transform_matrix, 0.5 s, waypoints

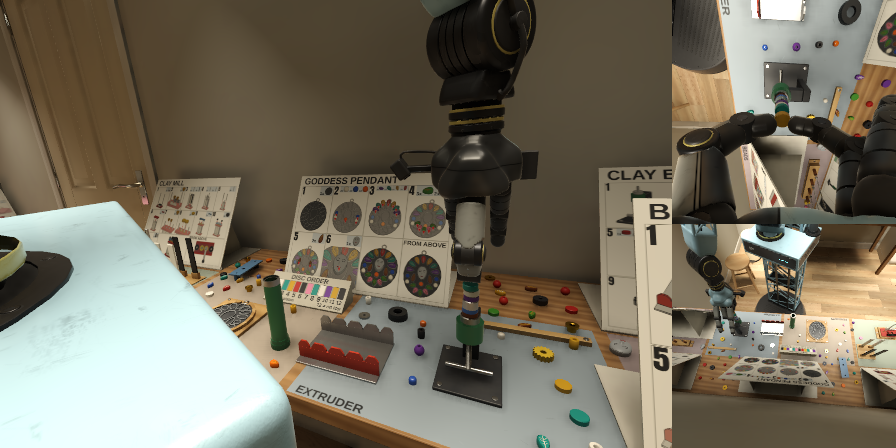R 530 40 959, 4 1 -100, 91 42 4, 12, tips 0 -21 158, 30 115 165, 0 15 160, -30 110 167. Camera 153 -163 1141, 59 77 -26, 78 -62 -8
matrix: -0.422 0.906 0.038 0.530 0.906 0.422 0.015 0.040 -0.003 0.041 -0.999 0.959; gripper: 0.012; thumb: 0.000 -0.021 0.158; index: 0.030 0.115 0.165; middle: 0.000 0.015 0.160; ring: -0.030 0.110 0.167

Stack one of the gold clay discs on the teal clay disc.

matrix: -0.425 0.905 0.037 0.531 0.905 0.425 0.015 0.040 -0.002 0.040 -0.999 0.945; gripper: 0.000; thumb: 0.000 -0.019 0.157; index: 0.030 0.118 0.164; middle: 0.000 0.012 0.159; ring: -0.030 0.111 0.167
